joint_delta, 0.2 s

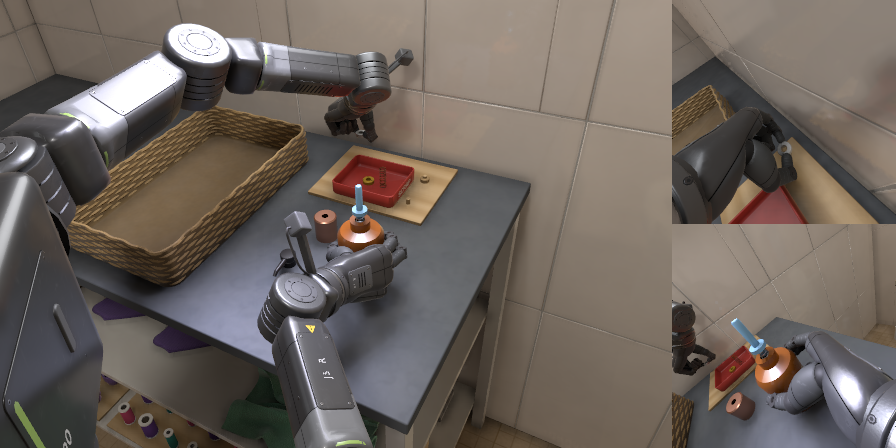R joints 56 -9 -89 84 -11 -55 146, 421 319 893, 15 90 -42, 99 -16 0, 64, tips 16 8 124, 24 87 125, 6 88 125, -10 43 56, -22 42 51. L joints 96 56 -119 50 67 -74 125, 520 674 871, 23 12 -97, 44 -90 -1, 9, tips 18 -29 107, 18 -62 108, 7 -44 69, -10 -40 62, -21 -40 56. Torso joints 271. Base. Camera 261 -326 1472, 15 77 -63, 97 -24 -7

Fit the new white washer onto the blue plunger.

R499500500498499502502485t502548486i498476497m499474494r500500500l501499500 L582521486547494443479497t500499499i501504498m500500499r500499499l500499498 B500500500
